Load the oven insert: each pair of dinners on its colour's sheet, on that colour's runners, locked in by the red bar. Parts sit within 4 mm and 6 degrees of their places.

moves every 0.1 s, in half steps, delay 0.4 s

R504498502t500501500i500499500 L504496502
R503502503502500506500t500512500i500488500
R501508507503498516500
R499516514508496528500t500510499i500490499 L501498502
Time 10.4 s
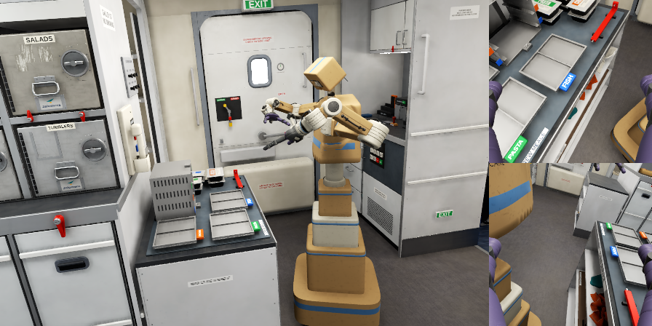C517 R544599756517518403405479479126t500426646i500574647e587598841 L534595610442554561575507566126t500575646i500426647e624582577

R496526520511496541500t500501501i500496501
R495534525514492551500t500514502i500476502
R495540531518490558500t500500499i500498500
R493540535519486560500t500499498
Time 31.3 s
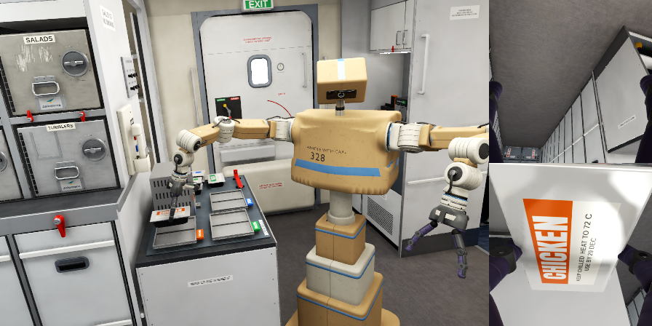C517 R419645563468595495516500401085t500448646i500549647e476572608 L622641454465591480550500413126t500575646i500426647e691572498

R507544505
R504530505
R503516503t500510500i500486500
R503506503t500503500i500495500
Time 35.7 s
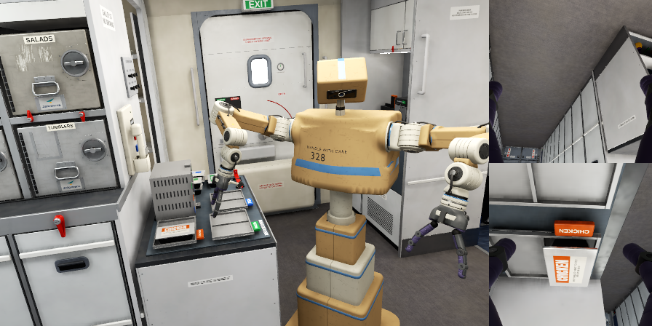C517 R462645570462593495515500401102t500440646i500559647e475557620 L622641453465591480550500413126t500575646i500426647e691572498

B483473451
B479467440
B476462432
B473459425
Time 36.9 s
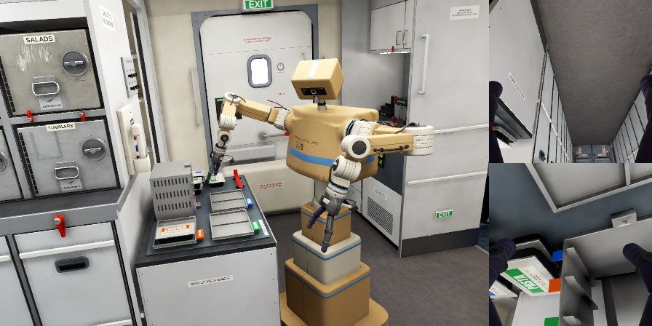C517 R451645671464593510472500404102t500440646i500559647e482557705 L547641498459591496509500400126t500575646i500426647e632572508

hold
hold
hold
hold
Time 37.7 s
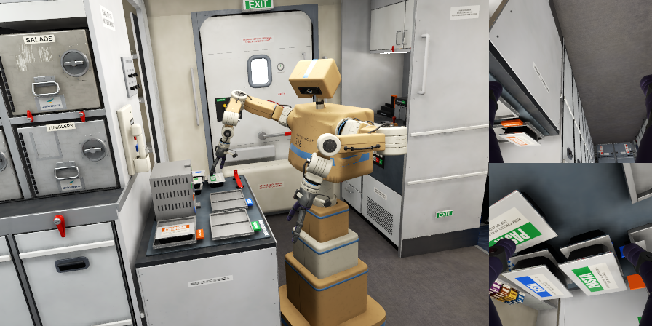C517 R454645693465593514463500407102t500440646i500559647e491557729 L534641512459591501499500400126t500575646i500426647e616572515

R468498540500486500500
R450498561500480500500
R439498573498476501500
R436496579498474501500
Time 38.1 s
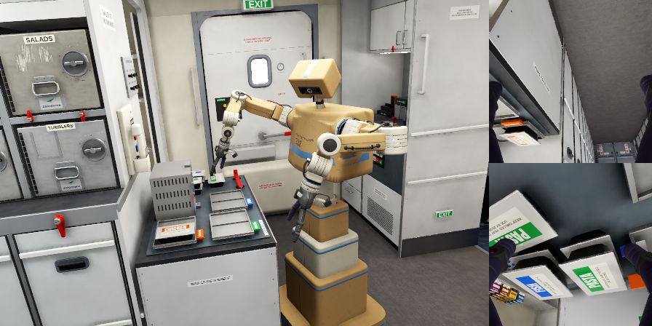C517 R454645694465593514464500407102t500440646i500559647e491557729 L534641512459591500499500400126t500575646i500426647e616572515

R436496579500474500500
R436498576501474502500e512534545
R438498572501476502500e509536535
R451498560501480502500e504532523
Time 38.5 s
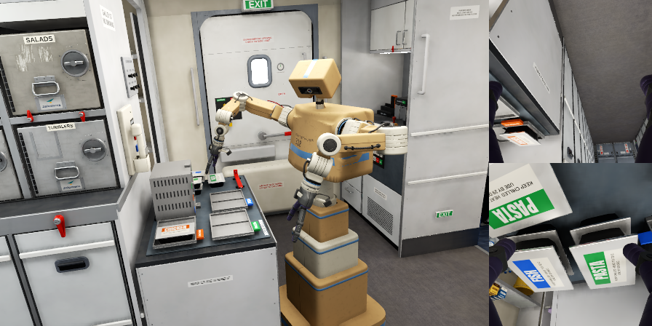C517 R443645706463593508478500403102t500440646i500559647e493560741 L534641512459591500499500400126t500575646i500426647e616572515

R467496544501484502500e502520511
R485496523e500510503
hold
R502496499
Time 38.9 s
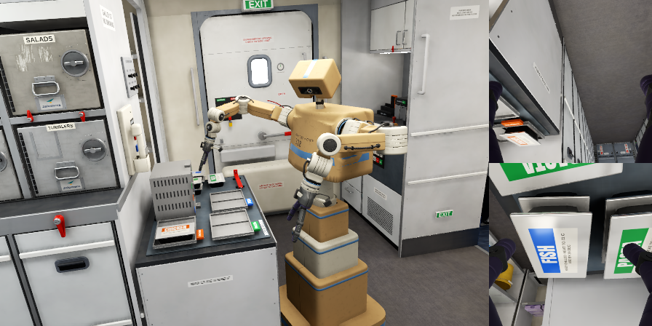C517 R430645721463593502495500400102t500440646i500559647e497567752 L534641512459591500499500400126t500575646i500426647e616572515

hold
R500500500
R487510500
R470522499
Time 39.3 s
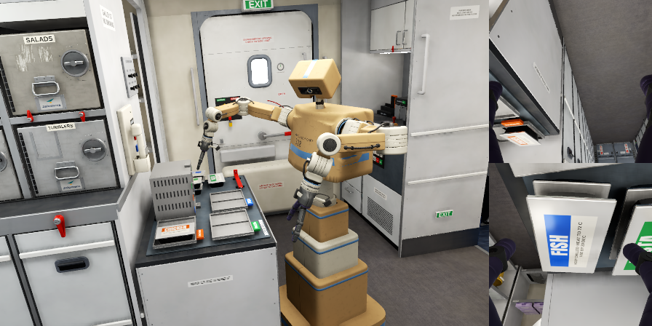C517 R426645725462593500500500400102t500440646i500559647e497569754 L534641512459591500499500400126t500575646i500426647e616572515

R455532499
R449536499498498501500
R456534501
R473530502
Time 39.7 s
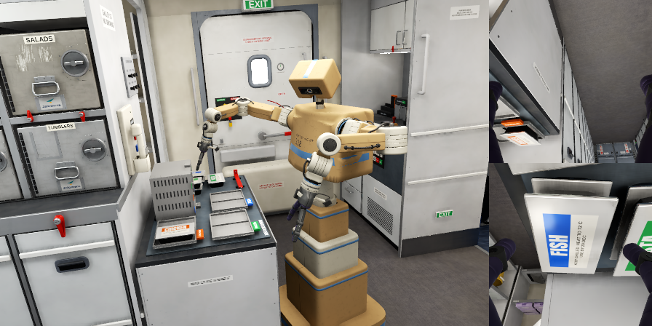C517 R424647725462593500500501400102t500440646i500559647e497570753 L534641512459591500499500400126t500575646i500426647e616572515

R489528502
R498524501
R503512500
hold
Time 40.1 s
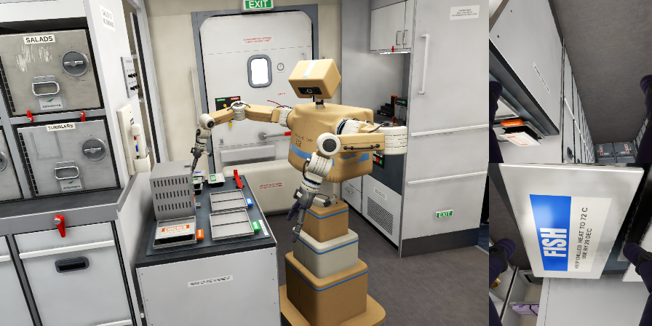C517 R414654725462593500501500400102t500440646i500559647e491574744 L533641512459591500499500400126t500575646i500426647e616572515

hold
Rt500508500i500495500
Rt500514500i500489500
R503498500i500489500
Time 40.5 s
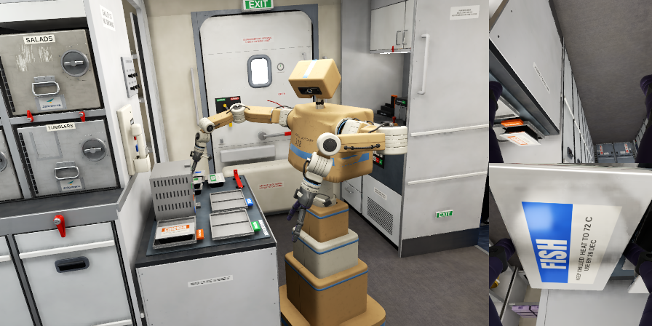C517 R413659725462593500501500400102t500440646i500559647e490577742 L534641512459591500499500400126t500575646i500426647e616572515

Rt500497500i500489500
Rt500497500i500496500
Rt500504500i500490500
Rt500512500i500488500
Ri500488500
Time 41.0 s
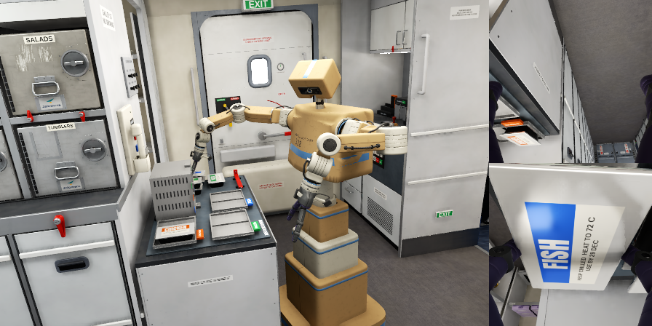C517 R413659725462592500501500400086t500449646i500552647e490577742 L534641512459591500499500400126t500575646i500426647e616572515

Rt500515500i500482499
hold
hold
R503468500
R507440496
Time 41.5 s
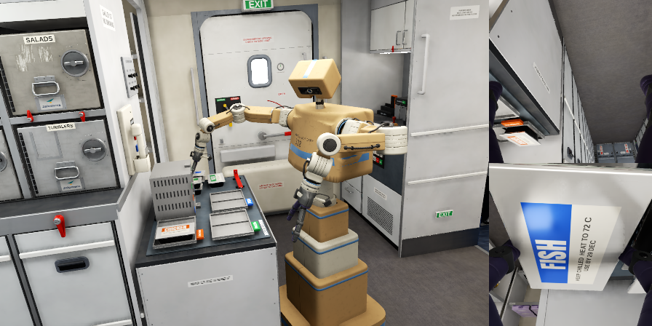C517 R413659725462592500501500400085t500448646i500549647e490577742 L534641512459591500499500400126t500575646i500426647e616572515

R527428477
R553432457500498500500
R573454438500496500500e515472521
R584480429500496500500e509480511
R587496426500496500500e503488500
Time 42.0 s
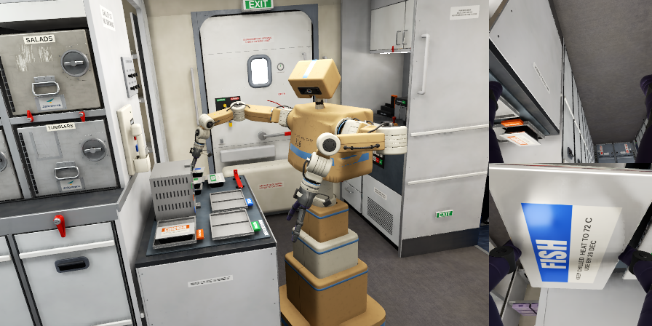C517 R414652725462592500501500400085t500448646i500549647e491574743 L533641512459591500499500400126t500575646i500426647e616572515

R588498425499494498500e498492491
R587498423499494498500e492492478
R584496420e486488462
R582496414499496498500e483482446
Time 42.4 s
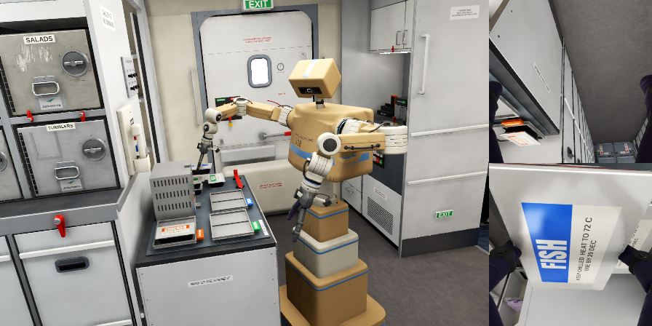C517 R429645711461592499504500400085t500448646i500549647e494568748 L534641512459591500499500400126t500575646i500426647e616572515

R575496409499494498500e483470431
R567498406e484466414
R559496400499494498500e486470404
R552498398e493472393
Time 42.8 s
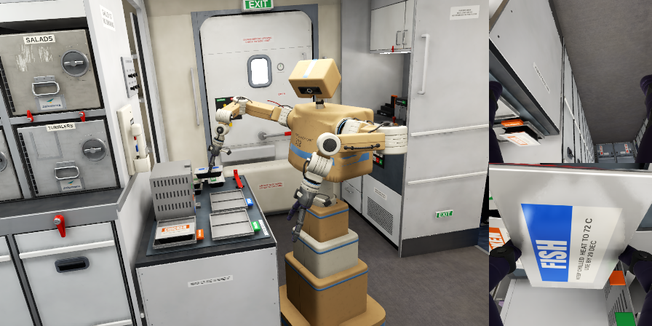C517 R446645695461592498506500400085t500448646i500549647e493566745 L534641512459591500499500400126t500575646i500426647e616572515

R545496396500494500500e499478388
R541496394500494500500e504488388
R539496395e510498394
R539498398499496498500e516504399
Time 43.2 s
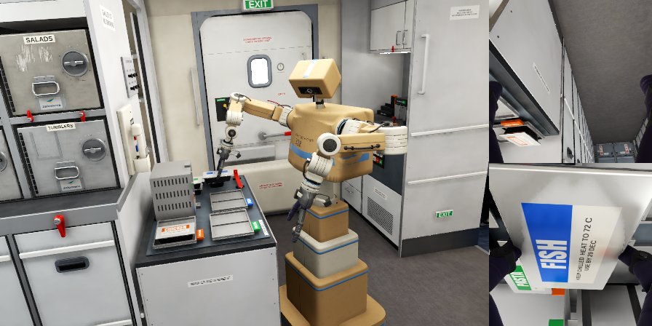C517 R459645674462592496510500401085t500448646i500549647e490560728 L534641512459591500499500400126t500575646i500426647e616572515

R538496399499494498500e522506402
R530496419e522506421
R523496444e519506445
R513496473498498501500
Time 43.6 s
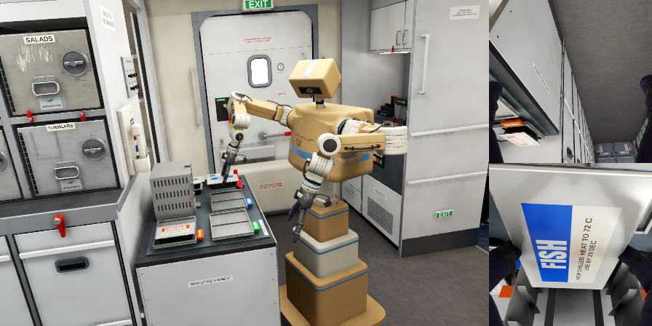C517 R467645652462592496513501401085t500448646i500549647e490557705 L534641512459591500499500400126t500575646i500426647e616572515

hold
hold
hold
hold
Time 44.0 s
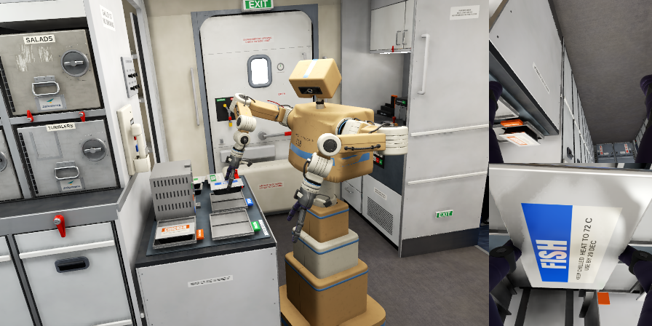C517 R472645636463593495515501401085t500448646i500549647e495558689 L534641512459591500499500400126t500575646i500426647e616572515

hold
R501496504
R500494506
hold
hold
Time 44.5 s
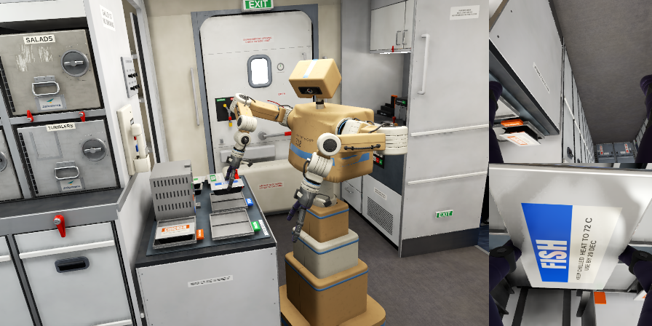C517 R472645635462593494516500401085t500448646i500549647e495558688 L534641512459591500499500400126t500575646i500426647e616572515

hold
R504518505
R507542505498500501500
R508560503500502503500
R508560503
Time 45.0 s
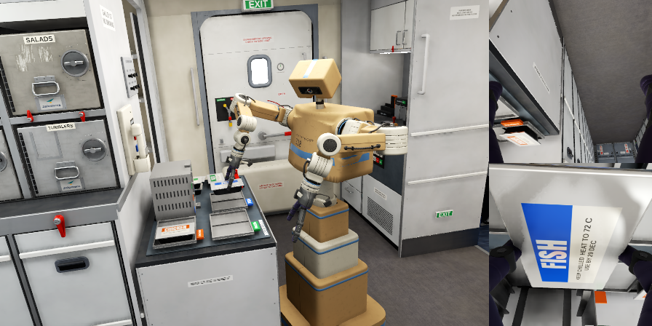C517 R472645636462593494516500401085t500448646i500549647e495558688 L534641512459591500499500400126t500575646i500426647e616572515

R505554503
R504544505
R503528503
R503518503t500510500i500486500
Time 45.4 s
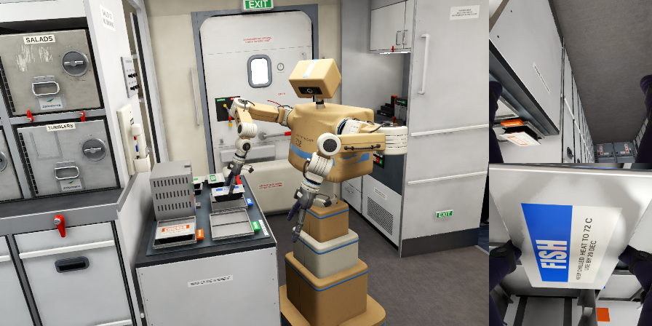C517 R473654636461592495515501401085t500448646i500549647e494563686 L534641512459591500499500400126t500575646i500426647e616572515

Rt500503500i500495500
R503500503t500499500i500501500
Rt500497500i500503500
Rt500498500
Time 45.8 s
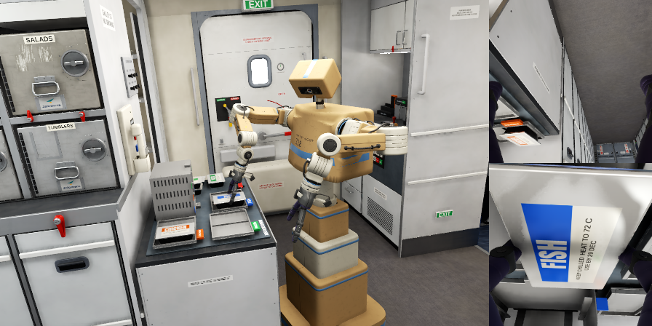C517 R473663636461592495515501401085t500448646i500549647e493570684 L534641512459591500499500400126t500575646i500426647e616572515

hold
hold
Rt500501500
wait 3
R501470502e506476500
R501440504t500495500i500507500
R496416514t500494500
R486410533500502500500
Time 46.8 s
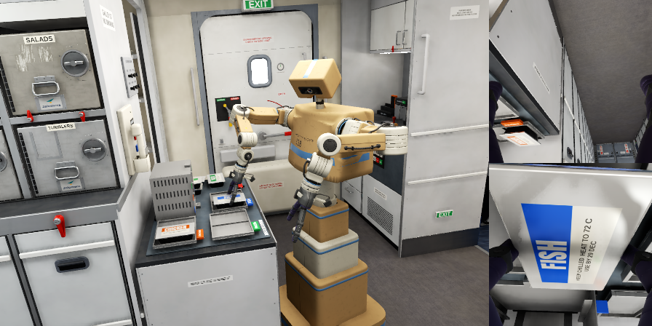C517 R473664636461592495515501401090t500446646i500552647e493571684 L534641512459591500499500400126t500575646i500426647e616572515

R470432560
R457464585500504500500
R450486598500506500500e482490587
R448494600500506500500e486496588
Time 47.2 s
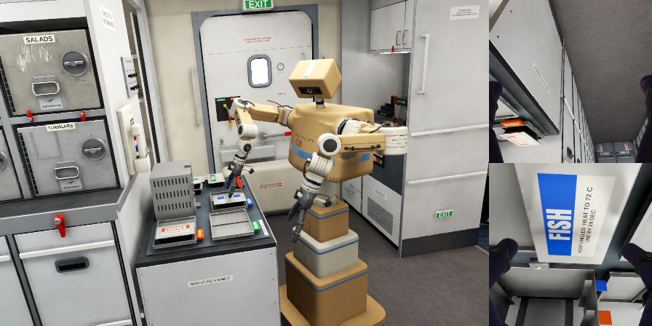C517 R473652637461592494515500401100t500441646i500558647e494563687 L534641512459591500499500400126t500575646i500426647e616572515

R450498598500504500500e490502587
R451498600502504499500
R450498598502506499500
R448498600500506500500
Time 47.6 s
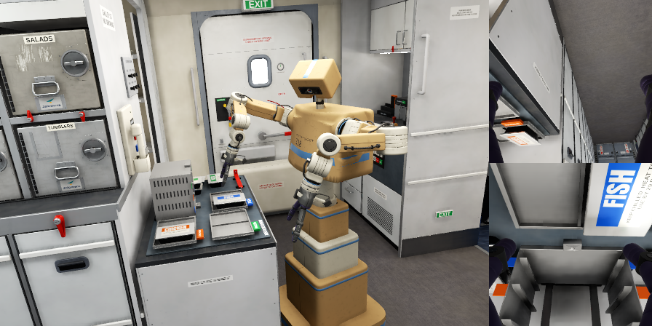C517 R464645655461592495512500401102t500440646i500559647e491557703 L534641512459591500499500400126t500575646i500426647e616572515

R450498601500506500500
R450498601
R448498600500504500500
R450502598501506502500
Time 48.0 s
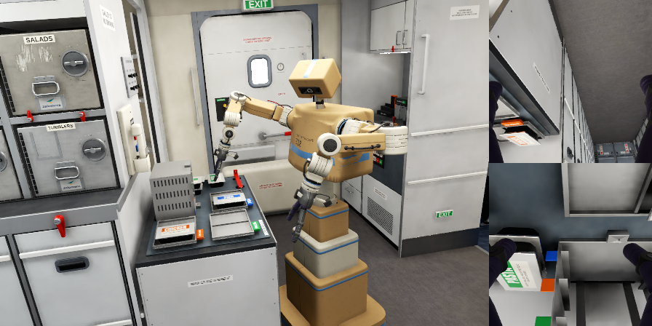C517 R453645675462592497509500400102t500440646i500559647e490558723 L534641512459591501499500400126t500575646i500426647e616572515

R450508598501506502500
R450512598500506500500
R451518597e510538539
R452520594501504502500
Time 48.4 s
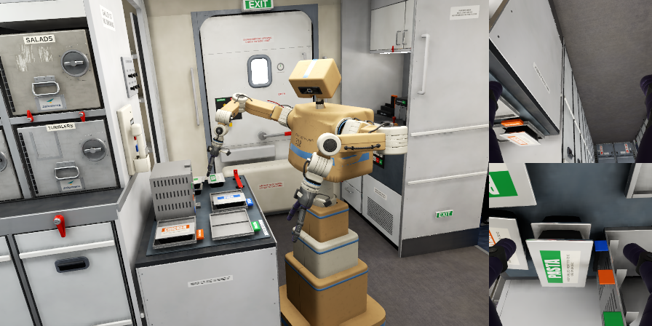C517 R442645696462592498506500400102t500440646i500559647e492562740 L534641512459591500499500400126t500575646i500426647e616572515

R463516577501504502500
R473510555
R488504529
hold
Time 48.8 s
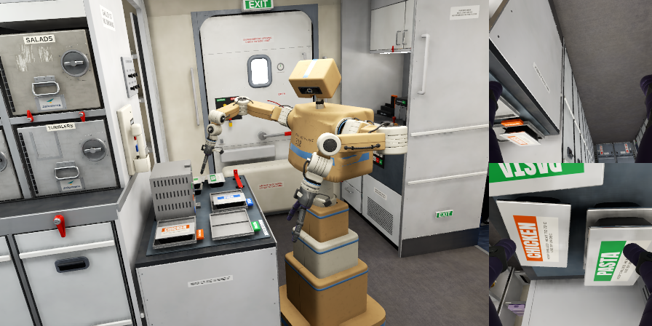C517 R431649716463593499502500400102t500440646i500559647e496568751 L534641512459591500499500400126t500575646i500426647e616572515

hold
hold
hold
hold
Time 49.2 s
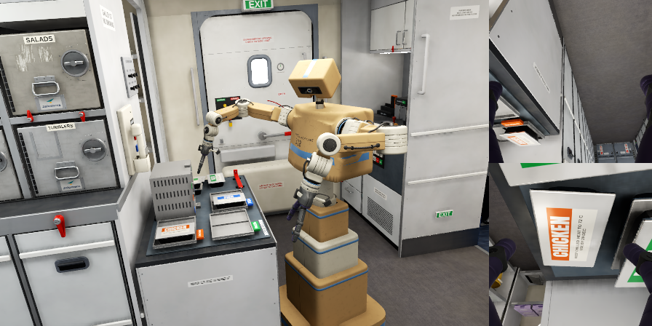C517 R426651726462593500501500400102t500440646i500559647e497572754 L534641512459591500499500400126t500575646i500426647e616572515

hold
R503496497500502500500
hold
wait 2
R486514502
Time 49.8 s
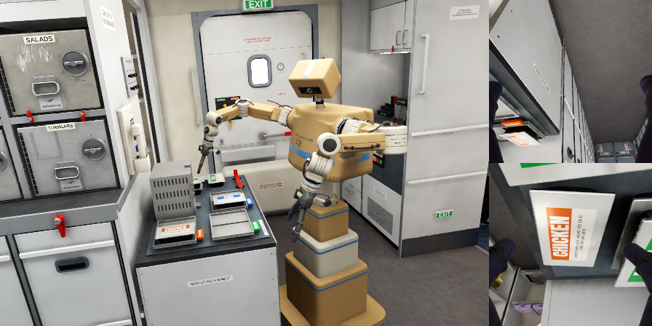C517 R426651726462592500501500400102t500440646i500559647e497572754 L534641512459591500499500400126t500575646i500426647e616572515

R469530500500498500500
R456544501e472534458
R453548501
R459548501
R470540499500498503500
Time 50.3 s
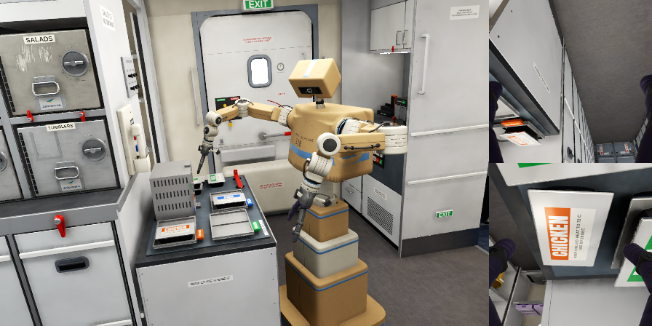C517 R425652725462592500500500400102t500440646i500559647e496572753 L534641512459591500499500400126t500575646i500426647e616572515

R487530500
R498524501
R501514502
hold
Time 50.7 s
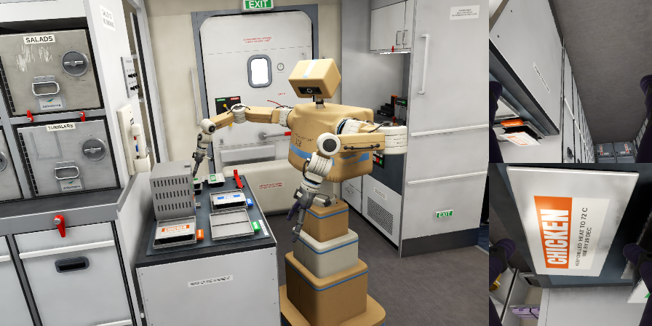C517 R415662725463593500501500400102t500440646i500559647e490579744 L533641512459591500499500400126t500575646i500426647e616572515

R503498500500500500500
Rt500508500i500495500
Rt500514500i500489500
Ri500489500
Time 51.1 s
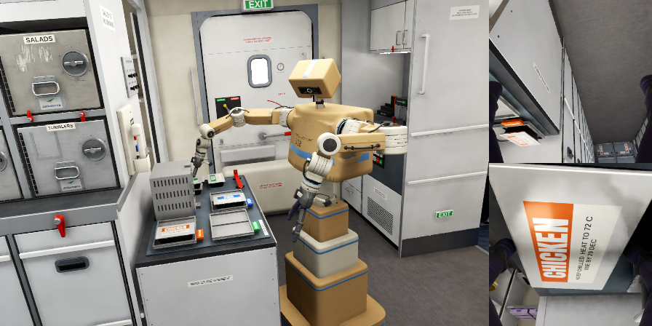C517 R413668725462592499502500400102t500440646i500559647e489583741 L534641512459591500499500400126t500575646i500426647e616572515

Rt500499500i500489500
Ri500496500
Rt500503501i500490501
Rt500511501i500486500
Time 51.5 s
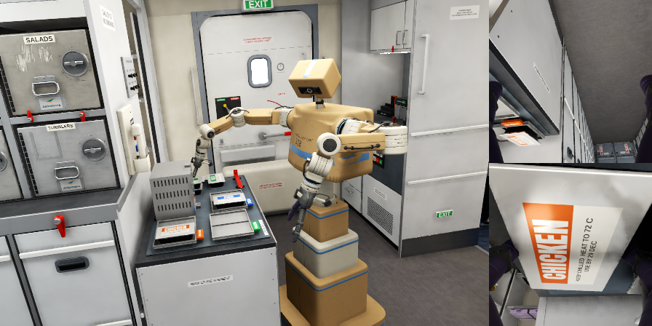C517 R413668725462593500502500400087t500448646i500552647e489583741 L534641512459591500499500400126t500575646i500426647e616572515

hold
Rt500514499i500483499
Ri500482499
hold
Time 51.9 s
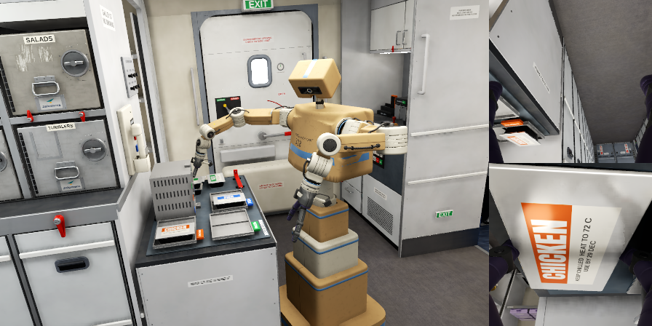C517 R413668725462593500502500400086t500447647i500549647e489583741 L534641512459591500499500400126t500575646i500426647e616572515

Rt500512500
hold
R503492500
R503470500
R503442500
R507414496
R515398490
R536410472
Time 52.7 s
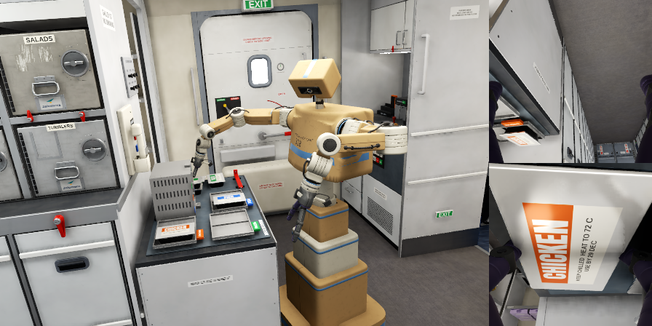C517 R413668725462593500502500400085t500448646i500550647e489583741 L534641512459591500499500400126t500575646i500426647e616572515

R559438452e513462515
R574466436e510476512
R584484429e504484502
R584496429
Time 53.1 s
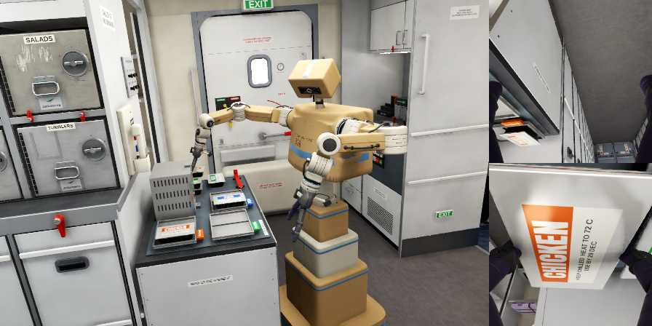C517 R415650724462592499502500400085t500448646i500550647e491575744 L534641512459591500499500400126t500575646i500426647e616572515

R585498427
R585498427
R587498426e489474459
R587498426e490458448
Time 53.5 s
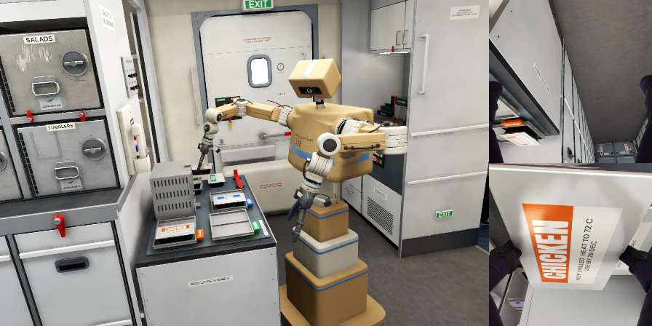C517 R430645711461592500502501400085t500448646i500550647e494569748 L534641512459591500499500400126t500575646i500426647e616572515

R588496427e491456437
R586498429e490466430
R586498429e494462419
R584498429e497462410
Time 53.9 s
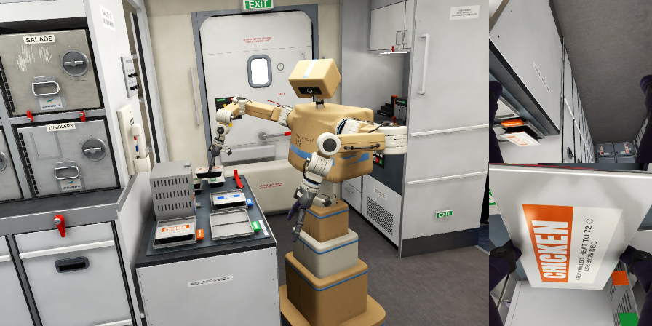C517 R447645695461592500502501400085t500448646i500550647e493567744 L534641512459591500499500400126t500575646i500426647e616572515

R579498432e503466408
R565498447e509470421
R548498464e510478441
R525496484
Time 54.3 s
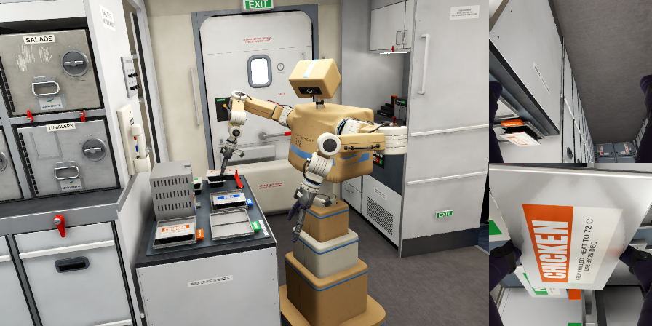C517 R464645680461592500502501400085t500448646i500550647e491558730 L534641512459591500499500400126t500575646i500426647e616572515

hold
hold
hold
hold
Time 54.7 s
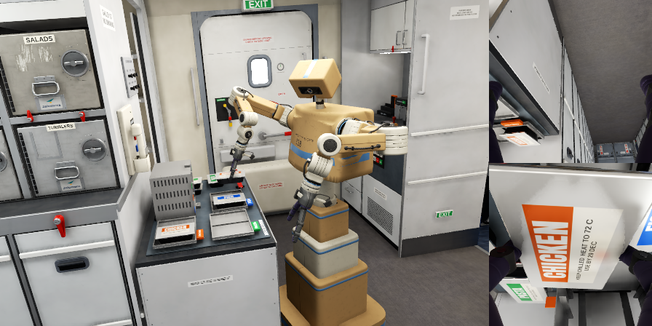C517 R476645669462592500502501400085t500448646i500550647e492551713 L534641512459591500499500400126t500575646i500426647e616572515

hold
hold
R501498504
hold
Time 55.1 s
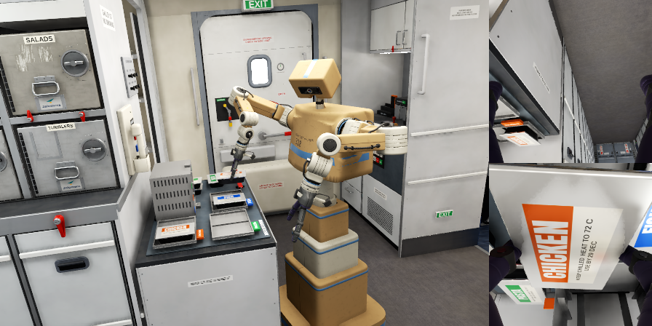C517 R476645669462593500502500400085t500448646i500550647e493551712 L534641512459591500499500400126t500575646i500426647e616572515

hold
hold
B502503503
B508512514
